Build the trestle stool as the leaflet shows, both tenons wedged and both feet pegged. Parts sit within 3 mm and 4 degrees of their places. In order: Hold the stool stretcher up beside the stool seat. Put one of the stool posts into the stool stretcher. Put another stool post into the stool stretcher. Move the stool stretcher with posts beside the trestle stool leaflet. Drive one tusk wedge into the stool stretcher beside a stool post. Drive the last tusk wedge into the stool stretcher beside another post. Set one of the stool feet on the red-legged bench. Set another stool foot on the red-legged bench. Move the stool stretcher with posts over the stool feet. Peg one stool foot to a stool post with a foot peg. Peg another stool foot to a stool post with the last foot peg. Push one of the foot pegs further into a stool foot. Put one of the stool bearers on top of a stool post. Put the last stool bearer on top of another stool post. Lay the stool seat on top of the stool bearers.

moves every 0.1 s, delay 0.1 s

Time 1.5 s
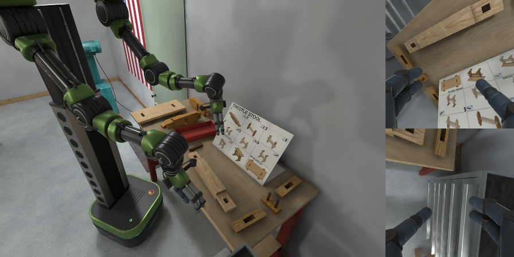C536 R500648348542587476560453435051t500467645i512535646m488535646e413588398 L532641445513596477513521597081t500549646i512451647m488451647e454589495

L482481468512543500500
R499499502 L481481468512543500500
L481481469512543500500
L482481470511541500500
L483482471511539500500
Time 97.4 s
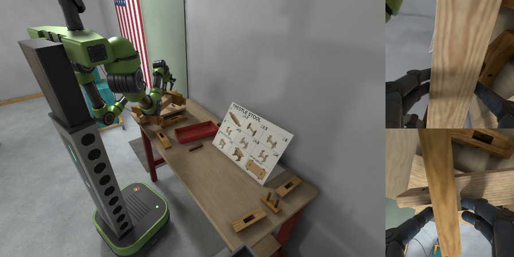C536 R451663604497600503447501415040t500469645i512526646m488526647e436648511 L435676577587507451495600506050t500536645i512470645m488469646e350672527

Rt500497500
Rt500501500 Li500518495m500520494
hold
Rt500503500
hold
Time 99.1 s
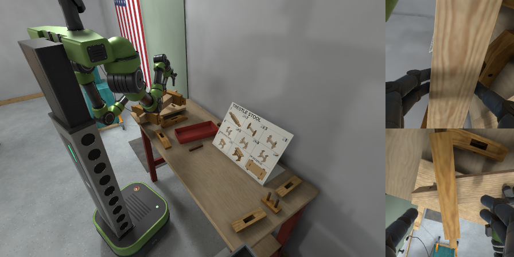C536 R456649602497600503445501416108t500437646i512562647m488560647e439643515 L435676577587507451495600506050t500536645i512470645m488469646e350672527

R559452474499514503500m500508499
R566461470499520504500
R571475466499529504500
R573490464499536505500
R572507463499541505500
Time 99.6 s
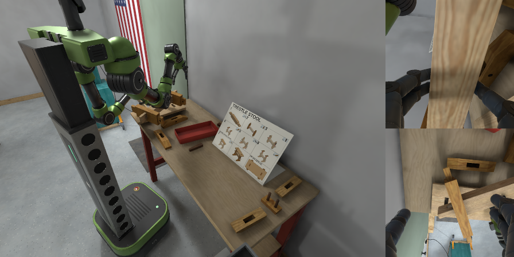C536 R478635592493600504427497432120t500431646i512568647m488568646e450639517 L435676577587507451495600506050t500536645i512470645m488469646e350672527

R570521464500543504500
R567533464500543503500
R564540465501542502500
R562546465502541501500
R560548464502539499500 Lt500468490i500517496
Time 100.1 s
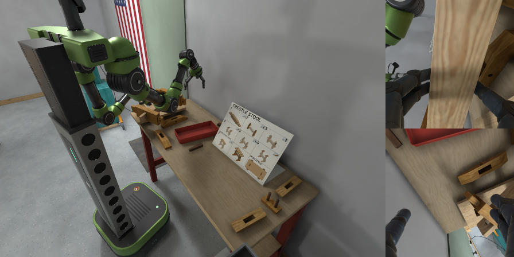C536 R505646577490599509402492483120t500431646i512568647m488568646e461642510 L435676577587507451495600506050t500536645i512470645m488469646e350672527

R558550463502538498500
R556551463502537497500
R554551462502535497500
R553552461501534496500
R552552460501533495500
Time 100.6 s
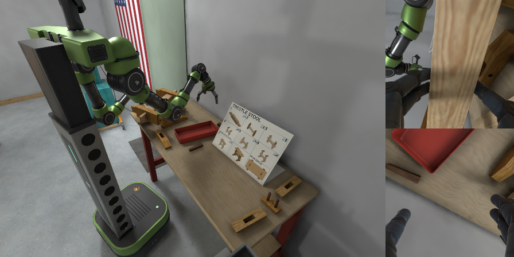C536 R529668562500599515407494537120t500431646i512568647m488568646e467650497 L435676577587507451495600506050t500536645i512470646m488469646e350672527

R551552460501532495500
R548549460501530494500
R544546462501527494500
R535537468501522495500
R526528475501517496500
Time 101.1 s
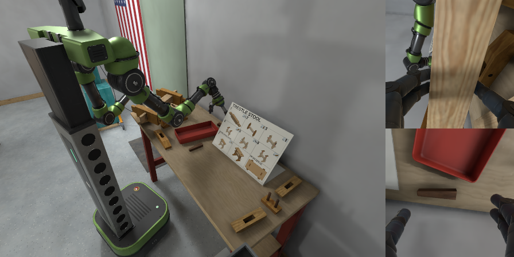C536 R548687546512598514429499570120t500431646i512568647m488568646e471653490 L435676577587507451495600506050t500536645i512470646m488469646e350672527

R516517484
hold
R503502497500502499500
R500500498
hold
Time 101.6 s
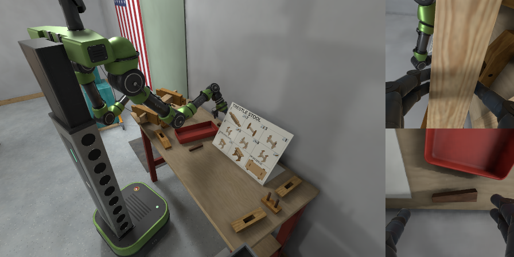C536 R552692543515598513436500576120t500431646i512568647m488568646e472653488 L435676577587507451495600506050t500536645i512470646m488469646e350672527

hold
hold
hold
R498499500
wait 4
R500507503500501500500t500505500i500495500m500495500
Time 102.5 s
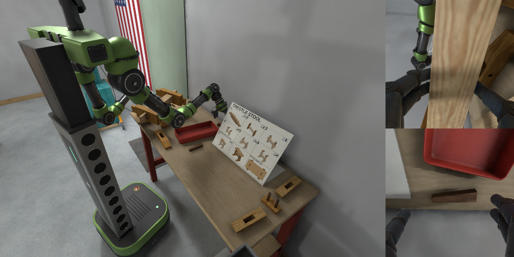C536 R552692543516598513436500577120t500431646i512568647m488568646e471653488 L435676577587507451495600506050t500536645i512470646m488469646e350672527

R500515507500502499500
R501523509
R501526509501502499500t500507501i500495501m500494501
R502526508t500500499i500501500m500499500
R502524505t500499500i500500499
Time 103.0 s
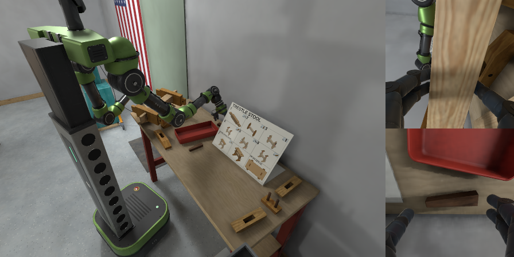C536 R552699546516598513437500578107t500438646i512562647m488562647e472652490 L435676577587507451495600506050t500536645i512470646m488469646e350672527

R502521503i500501499
R502518502
R501512501m500501500
hold
R500502499
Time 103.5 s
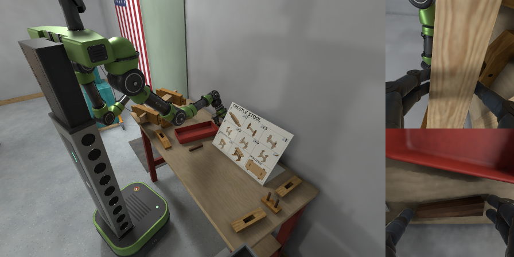C536 R554707548517598513438500578110t500436646i512563646m488563647e473650491 L435676577587507451495600506050t500536645i512470646m488469646e350672527

hold
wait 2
Rt500503500i500495500m500496500
Rt500504500m500495500
Ri500494500m500495500
Rt500504500i500494500m500495500
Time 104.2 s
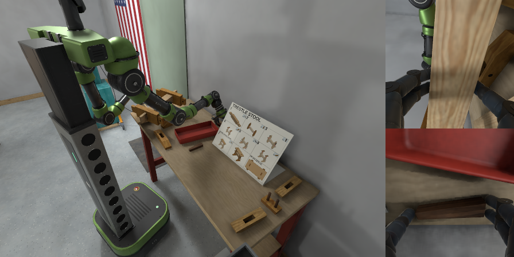C536 R554707547517598513438500578103t500439646i512559646m488559647e473650491 L435676577587507451495600506050t500536645i512470646m488469646e350672527

Rt500504499i500494500m500495500
Ri500494500m500495500
Rt500499500i500499501m500499500
Rt500504501i500496501m500497501
Rt500510502i500493501m500494501
R499499499t500514502i500490501m500491501
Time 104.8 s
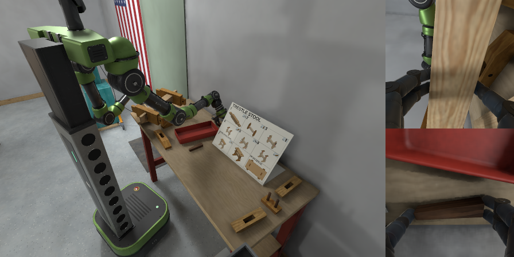C536 R554707547517598513438500578097t500441645i512555647m488555647e473650491 L435676577587507451495600506050t500536645i512470646m488469646e350672527

hold
Rt500512501i500489501m500490501
Li500517497m500521494
hold
hold
R499490499
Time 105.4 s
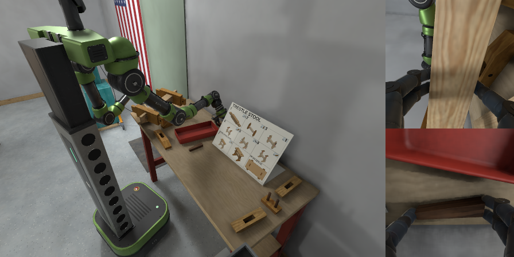C536 R554707547517598513438500578095t500443646i512555647m488555647e473650491 L435676577587507451495600506050t500536645i512470646m488469646e350672527

R499479499
R496463500499499499500
R490451501499498497500
R475442503497496493500
R459439503496494489500
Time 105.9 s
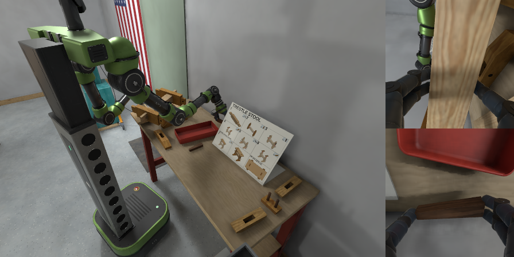C536 R551694548519597512436503577095t500443646i512555647m488555647e471651491 L435676577587507451495600506050t500536645i512470646m488469646e350672527

R446442496495492487500
R439447485496492487500
R438457467497493490500
R441468451499495493500
R449482437500497496500
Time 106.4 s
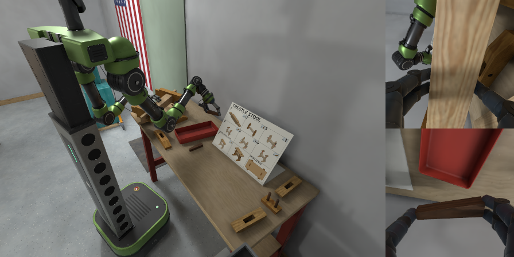C536 R532675544532594510431516570095t500443646i512555647m488555647e458659487 L435676577587507451495600506050t500536645i512470646m488469646e350672527

R458493427
R467503421501500501500
R474510418501502503500
R479515417502504504500
R483518416503505505500
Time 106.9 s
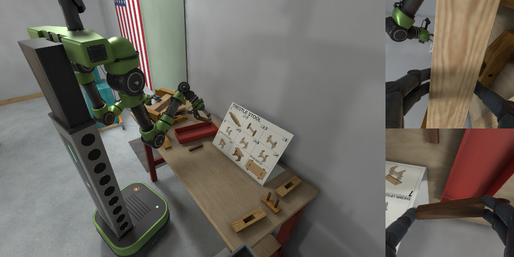C536 R516674516533594512430516570095t500443646i512555647m488555647e443670465 L435676577587507451495600506050t500536645i512470646m488469646e350672527

R487520416505507506500
R490521416507509507500
R494521416508511507500
R498521416509514507500
R501520416508517506500
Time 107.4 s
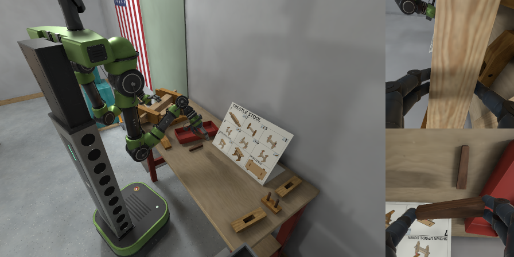C536 R511683481526595518439502579095t500443646i512555647m488555647e423672442 L435676577587507451495600506050t500536645i512470646m488469646e350672527

R502520416506521506500
R498521418501526506500
R493524421497529508500
R489529431493528508500
R488533443492524508500
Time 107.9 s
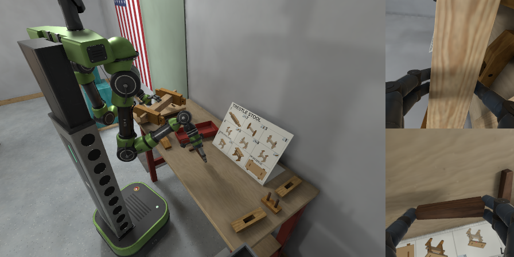C536 R509691452523596515464494593095t500443646i512555647m488555647e413671443 L435676577587507451495600506050t500536645i512470646m488469646e350672527

R490534462493517505500
R494532479
R497523491
hold
hold
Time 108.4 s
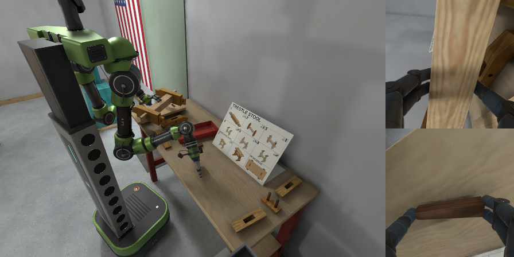C536 R506703440519598505482499598095t500443646i512555647m488555647e409670445 L435676577587507451495600506050t500536645i512470646m488469646e351672527

hold
hold
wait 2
R499502499
R499505499500500501500
R499507499
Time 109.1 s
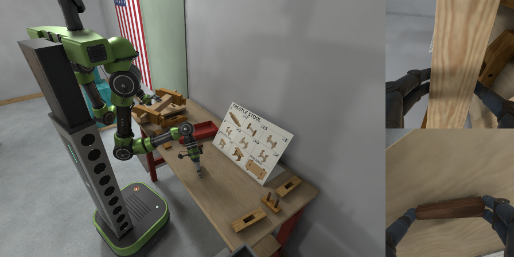C536 R506704440519598504482499598095t500443646i512555647m488555647e409670444 L435676577587507451495600506050t500536645i512470646m488469646e350672527

R499507499
R500506499
R499504499
hold
R499501499
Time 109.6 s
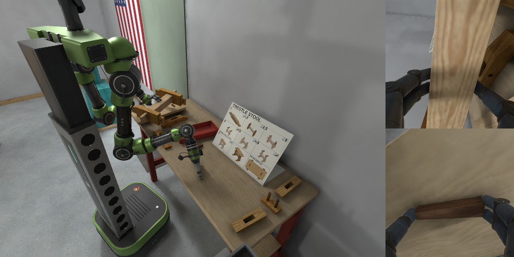C536 R506707440518598504483499598095t500443646i512555647m488555647e409670444 L435676577587507451495600506050t500536645i512470646m488469646e351672527

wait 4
Rt500509501i500492501m500493501
Rt500503500i500497500m500498500
Rt500499500i500501500m500501500
Rt500498500i500502500m500502500
Rt500497500i500503500m500503500
Rt500496500i500504500m500504500
Rt500492500i500509500m500508500
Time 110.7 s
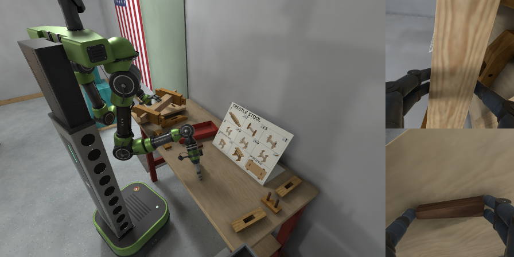C536 R506707440518598504482499598101t500440646i512557647m488558647e409670444 L435676577587507451495600506050t500536645i512470646m488469646e351672527

Rt500494500
Rm500505500
hold
Rm500501500
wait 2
R498489499 L509496501501504500500
R498477497 L519494503501508499500
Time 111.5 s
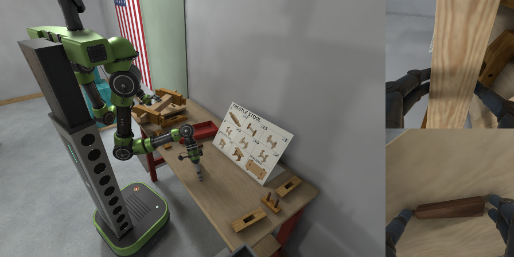C536 R506707440518598504482499598116t500433646i512566647m488566647e409670444 L436676577586508450495600506050t500536645i512470646m488469646e351672528

R500462493500500499500 L533491506502513499500
R504452486 L545489509502518499500
R513447473498500498500 L555486510504522500500
R522448461497501497500 L561484509505526501500
R529449453496501496500 L563482507507528502500
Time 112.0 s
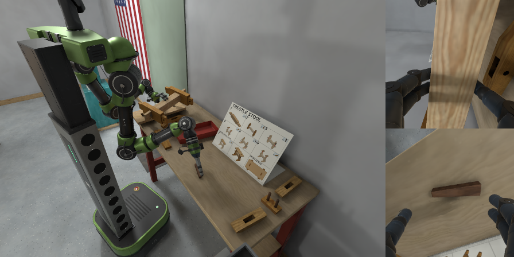C536 R509689433520598503482501598116t500433646i512566647m488566647e417672447 L453673579572509431498599511050t500536645i512470646m488469646e365667546

R532450448496501495500 L561481505508529503500
R533449447495501495500 L557480501510528504500
R533449446495501495500 L552480498512527505500
R533449446495502495500 L546479495514527505500
R533450446495502495500 L541480493515526505500
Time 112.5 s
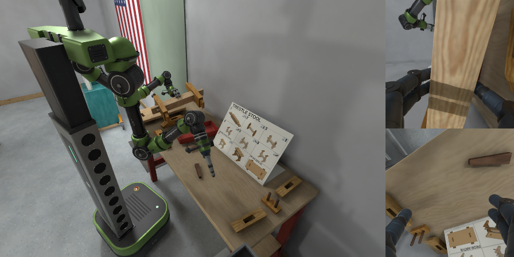C536 R521672415525597498484507598116t500433646i512566647m488566647e434673446 L473668579543521412499597523050t500536645i512470646m488469646e386652561

R531452449495501495500 L536480491517525505500
R528456454495501496500 L531480488519523505500
R522463462496501496500 L526480486520522504500
R516471471 L522481485522521503500
R509482482 L518481484522521501500
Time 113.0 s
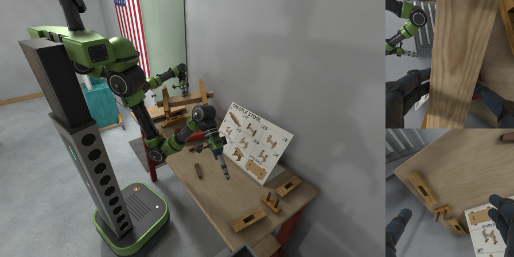C536 R532655396530595492486513598116t500433646i512566647m488566647e457669438 L486663575511545411505589545050t500536645i512470646m488469646e408633565

R503490491 L514482482523520500500
R500495497499500499500 L511482481524519499500
L507483479525518498500
L505483479525518497500
R498499499 L502484477525517496500
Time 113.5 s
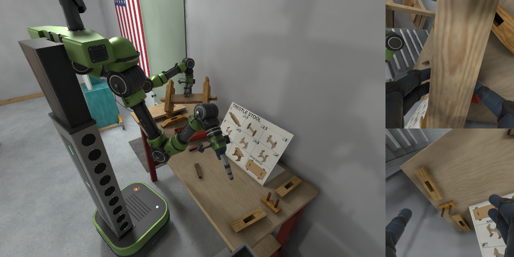C536 R534652393531594490486514598116t500433646i512566647m488566647e461667435 L491658568491571430522570568050t500536645i512470647m488469646e417627557

L500484477524517494500
L497485476524517493500
L495485476524516492500
L493486475524516491500
L491487475524515489500
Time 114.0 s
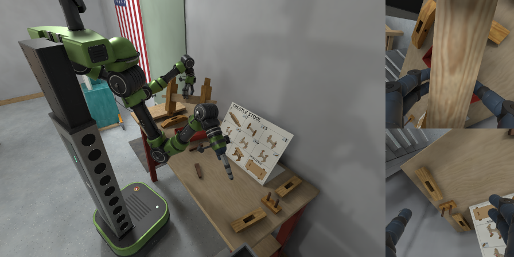C536 R534652393531594490486515598116t500433646i512566647m488566647e461667435 L491654559486591461544541579050t500536645i512469647m488468646e418634544

L490488476523514488500t500467489i500518495
L489489478521513489500
L490489481518511490500
L491491485514509493500
L493492488510507495500
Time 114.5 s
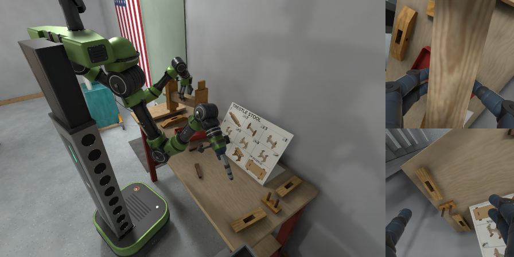C536 R534652393531594490486515598116t500433646i512566647m488566647e461667435 L488651551497599490563510577050t500534645i512468647m488467647e411646532

L495494493506504497500t500470490i500521495m500524493
L497495496504502498500
hold
L498496499
hold
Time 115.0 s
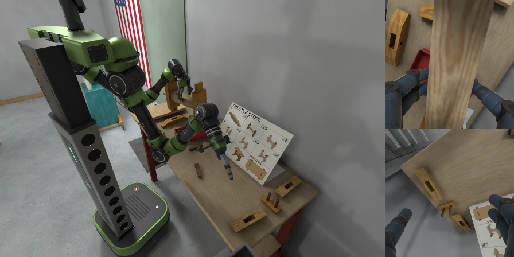C536 R534652393531594490486515598116t500433646i512566647m488566647e461667435 L487651549500600498567501574050t500534645i512467647m488466647e408649528

hold
hold
hold
R497499500
hold
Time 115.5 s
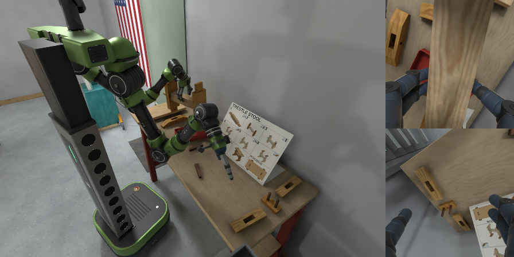C536 R534652393532594490486515598116t500433646i512566647m488566647e461667435 L487651549500600498567501574050t500534645i512467647m488466647e408649528

hold
hold
hold
B498496498
B496488494
L499495498500500500500 B493479490
